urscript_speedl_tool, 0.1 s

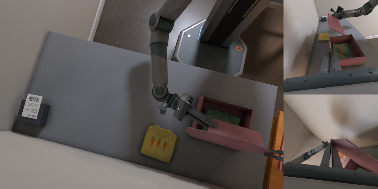R 288 985 53, 79 -21 -57, -12 86 -49, 8. L 535 1042 -58, -83 51 22, 25 0 97, 8. Base. Camera 1245, 0 98 18, 100 0 0

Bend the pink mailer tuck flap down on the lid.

speedl(in_tool([0.004, -0.004, -0.003, 0.03, -0.01, -0.16]), a=5) # right
rq_move(239) # right
speedl(in_tool([0.000, 0.000, 0.000, 0.00, 0.00, 0.00]), a=5) # left
rq_move(237) # left
set_base([0.000, 0.000, 0.00])
